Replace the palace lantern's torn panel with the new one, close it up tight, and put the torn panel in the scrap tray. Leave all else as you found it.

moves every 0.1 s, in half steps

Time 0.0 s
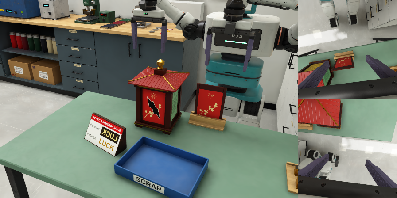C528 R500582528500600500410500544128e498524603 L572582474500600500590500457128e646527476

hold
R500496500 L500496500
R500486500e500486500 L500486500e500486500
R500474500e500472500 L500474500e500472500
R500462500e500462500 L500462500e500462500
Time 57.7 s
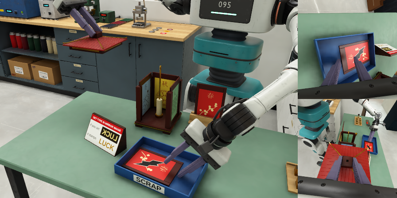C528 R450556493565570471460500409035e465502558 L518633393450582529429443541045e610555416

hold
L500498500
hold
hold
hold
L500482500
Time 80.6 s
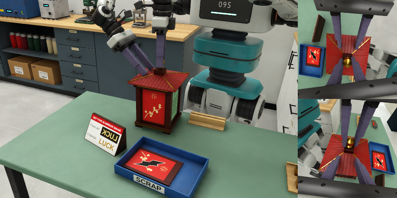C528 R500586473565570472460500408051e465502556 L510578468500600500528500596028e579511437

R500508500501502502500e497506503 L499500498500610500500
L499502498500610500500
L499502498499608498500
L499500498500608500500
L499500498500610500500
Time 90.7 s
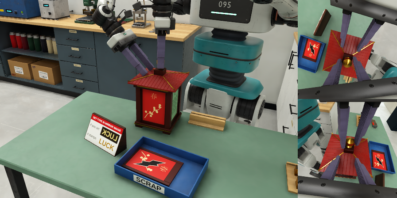C528 R500586473565571471460500409051e465502557 L510579468500600500490500599039e579509438

L502502499500392500500
L499500498498392501500
L499500498500394500500
L498500501500394500500
L500500500500394500500
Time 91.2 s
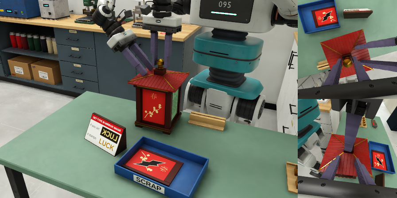C528 R500586473565571471460500409051e465502557 L510579468500600500415501553039e579504440

L500500500500394500500
L499500498500392500500
L497502499500400500461
L500500500500436500500
L500500500500476500500
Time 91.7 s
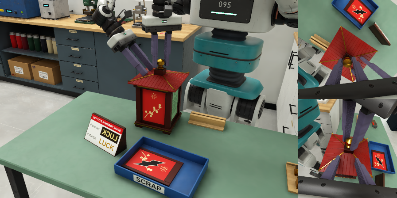C528 R500586473565571471460500409051e465502557 L510579468500600500405500468028e580500442

hold
L499500498500500500500
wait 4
L499502498500544500500
L499502498500588500500
L499502498500604500500
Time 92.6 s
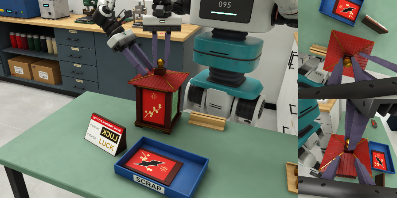C528 R500586473565571471460500409051e465502557 L510579468500600500400500509028e580502441

L499502498500604500500
L499502498500606500500
L499502498500606500500
L499502498500604500500
L499502498500604500500
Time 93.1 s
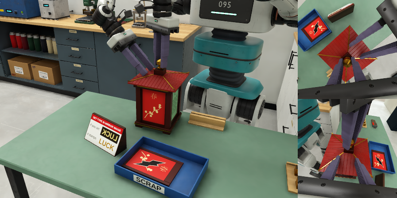C528 R500586473565571471460500409051e465502557 L510579468500600500452500588028e579507438

L499502498500606500500
L499502498500606500500
L499502498499604498500
L499502498499604498500
L499502498500606500500
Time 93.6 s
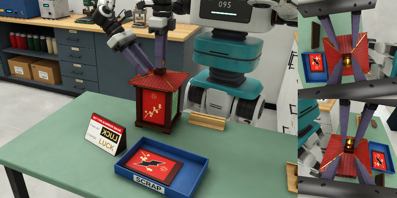C528 R500586473565571471460500409051e465502557 L510579468500600500547500588028e578512437

L499502498500606500500
L499502498500606500500
L499502498499606498500
L499502498499604498500
L499502498500604500500
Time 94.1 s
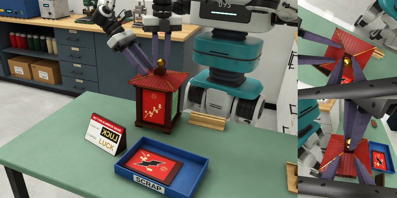C528 R500586473565571471460500409051e465502557 L510579468500600500600500509028e578516436

L499500498500606500500
L499500498499606498500
L499500498499604498500
L499502498499604498500
L499502498499606498500
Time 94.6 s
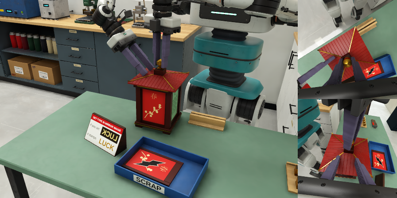C528 R500586473565571471460500409051e465502557 L510579468500600500562500422028e578519435

L499502498499606498500
L499502498499606498500
L499500498499600498500
L499500498499572498500
L499500498500540500511
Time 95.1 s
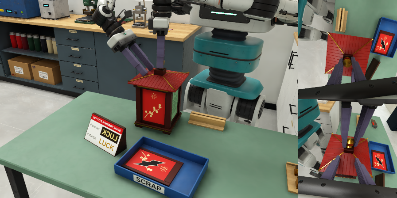C528 R500586473565571471460500409051e465502557 L510579468500600500485500401028e577521435

L499500498500518500500
hold
hold
L499502503500492500500
L499502503500456500500
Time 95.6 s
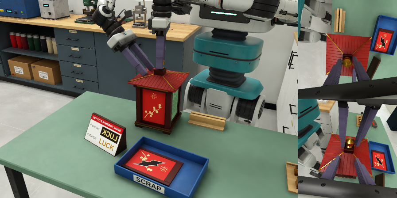C528 R500586473565571471460500409051e465502557 L510579468500600500486500401039e577521435

L500500500500416500500e503486501
L500500500500396500500
L499500498500392500500
L499500498500394500500
L499500498500394500500
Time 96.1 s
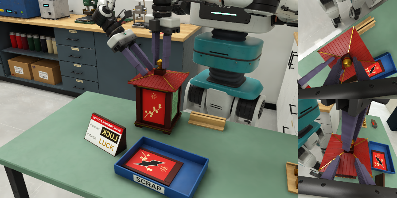C528 R500586473565571471460500409051e465502557 L510579468500600500573500432039e578518436

L500500500500392500500
L500500500500392500500
L498502501500394500500
L498502501500394500500
L500500500501394502500
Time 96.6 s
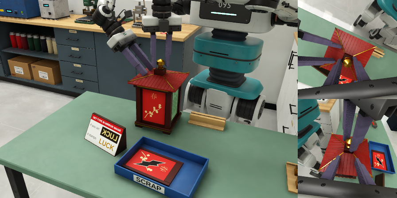C528 R500586473565571471460500409051e465502557 L510579468500600500597500526039e578515436

L499500498501392502500
L499500498500392500500
L498500501500394500500
L500500500500394500500
L500500500500392500500
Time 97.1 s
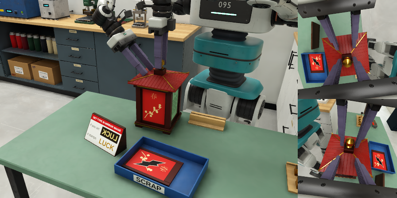C528 R500586473565571471460500409051e465502557 L511579468500600500529500596039e578512437

L499500498500392500500
L499502498500394500500e502476508
L499500498500394500500
L500500500500394500500
L500502500500394500500
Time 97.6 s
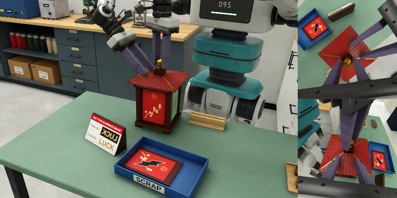C528 R500586473565571471460500409051e465502557 L510579468500600500435500576039e579507439

L498502501498392501500
L500500500498392501500
L500500500500394500500
L499500498500394500500
L497500499500400500461
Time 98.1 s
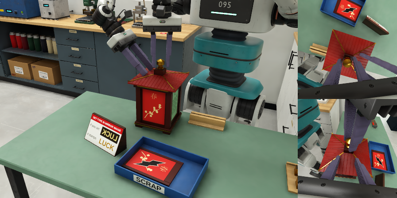C528 R500586473565571471460500409051e465502557 L510579468500600499401500486039e579502441

L500500500500436500500
L500500500500476500500
hold
hold
L499500498500500500500
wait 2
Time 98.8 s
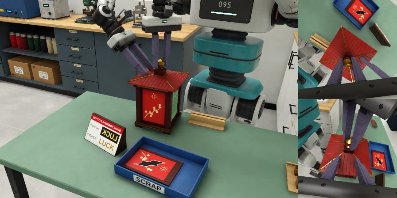C528 R500586473565571471460500409051e465502557 L510579468500600500406500467028e580500442

L499500498500544500500
L499500498500588500500
L499500498500604500500
L500500500500604500500
L500500500502604499500
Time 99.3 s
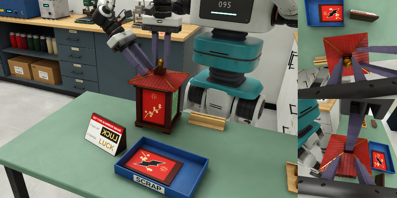C528 R500586473565571471460500409051e465502557 L510579468500600499411500546028e579504440

L500500500502606499500
L499500498500606500500
L499500498500606500500
L499500498499604498500
L499500498499604498500
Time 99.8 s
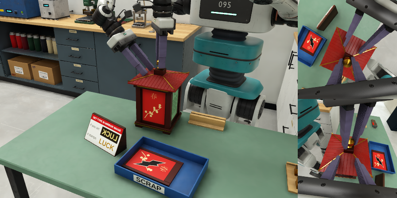C528 R500586473565571471460500409051e465502557 L510579468500600500480500598028e579509437

L499500498499606498500
L499500498500606500500
L499500498500606500500
L499500498500606500500
L499500498500604500500
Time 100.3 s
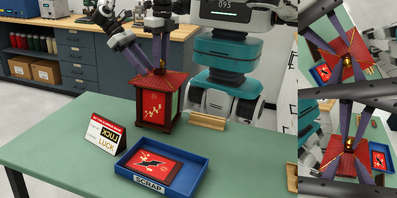C528 R500586473565571471459500409051e465502557 L510579468500600500578500563028e578514436

L499500498499604498500
L499500498499606498500
L499500498500606500500
L499500498500604500500
L499500498499604498500
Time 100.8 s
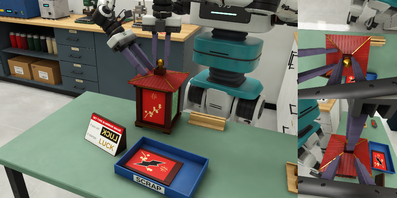C528 R500586473565571471459500409051e465502557 L510579468500600500595500470028e578517435

L499500498499606498500
L499500498499606498500
L499500498499606498500
L499500498499606498500
L499500498499604498500
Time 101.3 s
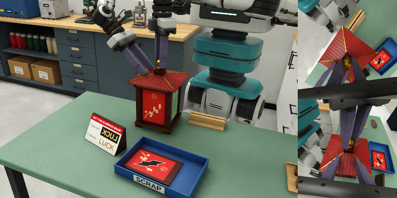C528 R500586473565571471459500409051e465502557 L510579468500600500526500404028e578520435

L499500498499600498500
L499500498500572500500
L499500498500542500511
L499500498500518500500
hold
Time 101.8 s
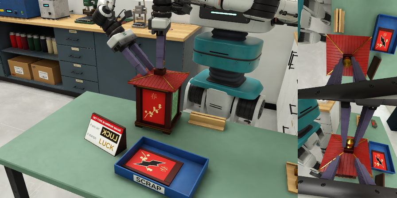C528 R500586473565571471459500409051e465502557 L510579468500600500479500402028e577521435

hold
L500500500500500500500
hold
L498502501500492500500
L498502501500454500500
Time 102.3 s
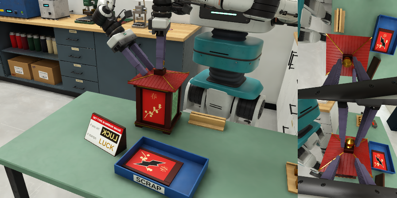C528 R500586473565571471460500409051e465502557 L510579468500600500486500401039e577521435

L500500500500416500500
L500500500500398500500
L500500500500394500500e503484501
L500500500500392500500
L499500498500392500500
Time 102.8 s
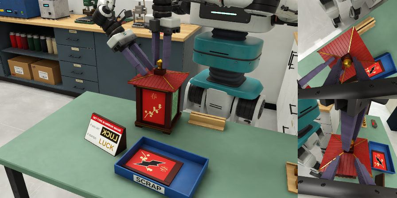C528 R500586473565571471459500409051e465502557 L511579468500600499574499432039e578518435

L497502499500394500500
L498500501500394500500
L500500500500392500500
L499500498501392502500
L499500498501394502500
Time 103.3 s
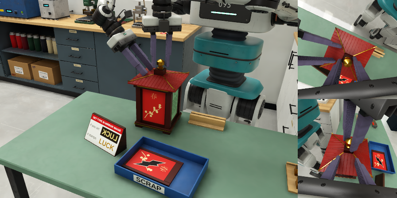C528 R500586473565571471460500409051e465502557 L510579468500600500597500526039e578515436

L500500500500394500500
L500502500500394500500
L500502500500394500500
L500500500500392500500
L499500498500392500500
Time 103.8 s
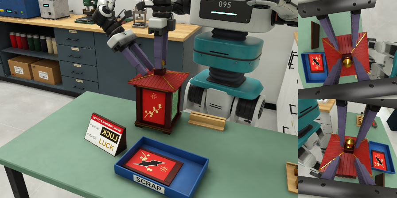C528 R500586473565571471460500409051e465502557 L511579468501600500530500596039e578512437

L497500499501394502500
L497500499501394502500e506478504
L500500500500392500500
L500500500500392500500
L500500500500394500500
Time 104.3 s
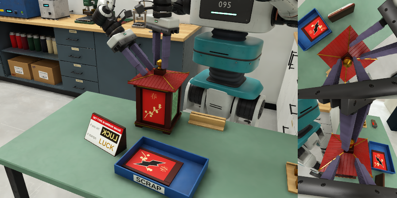C528 R500586473565571471460500409051e465502557 L510579468500600500435500576039e579507438

L499500498500394500500
L499500498500394500500
L498502501500394500500
L500502500500394500500
L499500498500400500461
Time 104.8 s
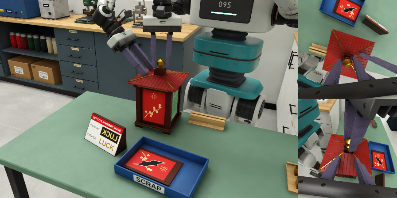C528 R500586473565571471460500409051e465502557 L510579468500600500401500487039e580502440

L499500498500436500500
L498500501500474500500
hold
hold
hold
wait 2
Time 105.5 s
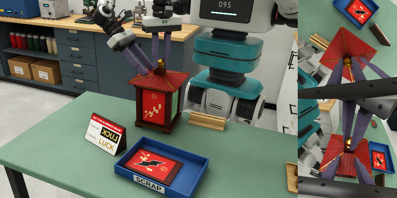C528 R500586473565571471460500409051e465502557 L510579468500600500406500467028e580501442

L499500498500544500500
L499500498500586500500
L499500498500600500500
L499500498499600498500
L499500498499600498500
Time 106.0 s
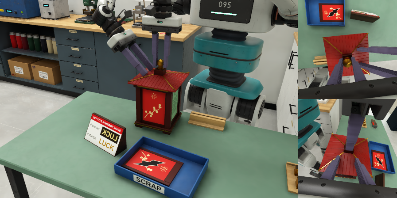C528 R500586473565571471460500409051e465502557 L510579468500600500406500535028e579505439

L499500498499600498500
L499500498499602498500
L499500498499602498500
L499500498499602498500
L499500498499602498500
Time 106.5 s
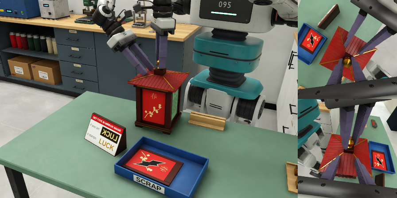C528 R500586473565571471460500409051e465502557 L510579468500600500484500599028e579510437

L499500498500600500500
L499500498500600500500
L499500498500602500500
L499500498500602500500
L499500498500602500500
